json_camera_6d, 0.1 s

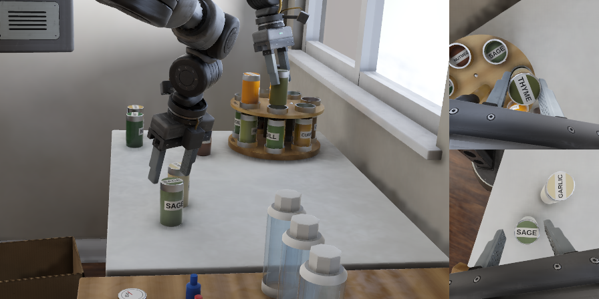R -101 41 1223, -25 83 49, 73 -17 66, 64. L 136 -173 1605, 19 97 12, -59 21 -78, 43. Camera 514, 5 -95 -30
{"right": {"position": [-0.101, 0.041, 1.223], "rotation": [-0.634, -0.525, 0.568, 0.731, -0.167, 0.661], "gripper": 0.064}, "left": {"position": [0.136, -0.173, 1.605], "rotation": [0.787, -0.076, -0.613, -0.587, 0.214, -0.781], "gripper": 0.043}}

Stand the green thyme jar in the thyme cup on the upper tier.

{"right": {"position": [-0.099, 0.068, 1.232], "rotation": [-0.635, -0.524, 0.568, 0.731, -0.168, 0.662], "gripper": 0.064}, "left": {"position": [0.137, -0.161, 1.609], "rotation": [0.787, -0.075, -0.612, -0.587, 0.214, -0.781], "gripper": 0.035}}
